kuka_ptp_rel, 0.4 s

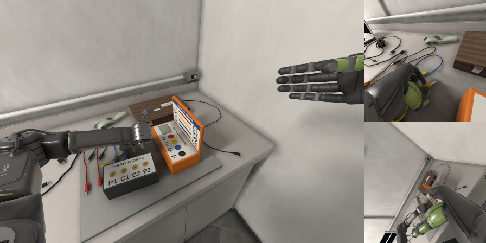R joints 76 48 -25 119 -78 74 -67, 383 -77 1358, -19 97 -14, 90 11 -42, 96, tips 15 -12 123, 21 106 124, 4 106 125, -13 107 122, -28 104 102. L joints 65 62 -81 113 -142 104 -25, 470 386 930, 40 3 -91, 13 -99 3, 1, tips 18 -34 106, 19 -56 108, 7 -44 64, -10 -41 57, -22 -41 52. Torso joints 459. Base. Camera 104 29 1440, 74 26 -63, 33 -94 0

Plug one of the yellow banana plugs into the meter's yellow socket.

L: PTP_REL {A1 4.62, A2 0.72, A3 12.13, A4 -10.40, A5 28.12, A6 2.43, A7 -1.60}
L: GRIP(0.0)
L: SET_thumb({thumb_x -0.9, thumb_y 0.8, thumb_z 0.0})
L: SET_index({index_x 0.4, index_y 1.0, index_z -0.5})
L: SET_middle({middle_x 0.0, middle_y -0.9, middle_z -0.8})
L: SET_ring({ring_x 0.4, ring_y -1.7, ring_z -0.6})
